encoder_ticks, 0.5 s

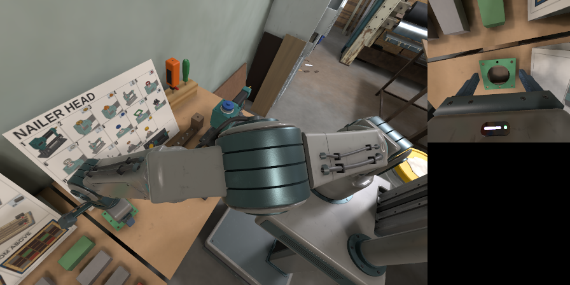R joints -62 67 -33 77 42 48 109, 506 418 27, -1 0 -100, 100 -3 -1, 90. Torso joints 595. Base. Camera 253 453 650, 24 -56 -79, -81 -57 16
1343,2813,1678,2921,2522,2599,3290,90,595,0,0,2048

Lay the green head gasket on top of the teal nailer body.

1338,2795,1673,2933,2516,2607,3290,69,595,0,0,2048
